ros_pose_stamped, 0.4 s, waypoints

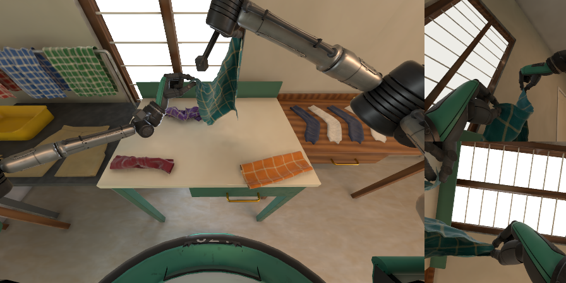R 606 -71 1274, 62 -62 -49, 77 61 21, 0, tips 11 41 124, 19 51 125, 6 45 63, -10 43 56, -22 41 51. L 554 70 1155, 32 -95 4, -69 -26 -67, 0, tips 15 -41 124, 16 -56 125, 7 -45 63, -10 -43 56, -22 -42 51. Base. Head 0 48. Camera 96 0 1395, 64 0 -77, 0 -100 0
right_pose: {position: {x: 0.6057, y: -0.0710, z: 1.2740}, orientation: {x: 0.421, y: 0.752, z: -0.136, w: 0.488}}
right_gripper: {position: 0.0000}
right_thumb: {thumb_x: 0.0114, thumb_y: 0.0413, thumb_z: 0.1244}
right_index: {index_x: 0.0185, index_y: 0.0505, index_z: 0.1254}
right_middle: {middle_x: 0.0065, middle_y: 0.0448, middle_z: 0.0628}
right_ring: {ring_x: -0.0097, ring_y: 0.0432, ring_z: 0.0556}
right_little: {little_x: -0.0219, little_y: 0.0415, little_z: 0.0506}
left_pose: {position: {x: 0.5537, y: 0.0699, z: 1.1553}, orientation: {x: 0.379, y: -0.582, z: 0.697, w: 0.180}}
left_gripper: {position: 0.0000}
left_thumb: {thumb_x: 0.0150, thumb_y: -0.0413, thumb_z: 0.1240}
left_index: {index_x: 0.0161, index_y: -0.0557, index_z: 0.1251}
left_middle: {middle_x: 0.0066, middle_y: -0.0452, middle_z: 0.0629}
left_ring: {ring_x: -0.0100, ring_y: -0.0433, ring_z: 0.0555}
left_little: {little_x: -0.0220, little_y: -0.0419, little_z: 0.0508}
base: {forward: 0.0000, left: 0.0000, turn_left: 0.000}
head: {pan: 0.001, tilt: 0.839}

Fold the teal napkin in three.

right_pose: {position: {x: 0.5957, y: -0.0849, z: 1.2600}, orientation: {x: 0.476, y: 0.753, z: -0.079, w: 0.447}}
right_thumb: {thumb_x: 0.0167, thumb_y: 0.0545, thumb_z: 0.1195}
right_index: {index_x: 0.0193, index_y: 0.0383, index_z: 0.1203}
right_middle: {middle_x: 0.0065, middle_y: 0.0446, middle_z: 0.0635}
right_ring: {ring_x: -0.0098, ring_y: 0.0434, ring_z: 0.0555}
right_little: {little_x: -0.0214, little_y: 0.0411, little_z: 0.0513}
left_pose: {position: {x: 0.5534, y: 0.0896, z: 1.1668}, orientation: {x: 0.343, y: -0.702, z: 0.608, w: 0.140}}
left_thumb: {thumb_x: 0.0162, thumb_y: -0.0517, thumb_z: 0.1203}
left_index: {index_x: 0.0174, index_y: -0.0463, index_z: 0.1218}
left_middle: {middle_x: 0.0066, middle_y: -0.0452, middle_z: 0.0627}
left_ring: {ring_x: -0.0103, ring_y: -0.0428, ring_z: 0.0556}
left_little: {little_x: -0.0214, little_y: -0.0411, little_z: 0.0515}
base: {forward: 0.0005, left: -0.0001, turn_left: 0.000}
head: {pan: -0.007, tilt: 0.841}
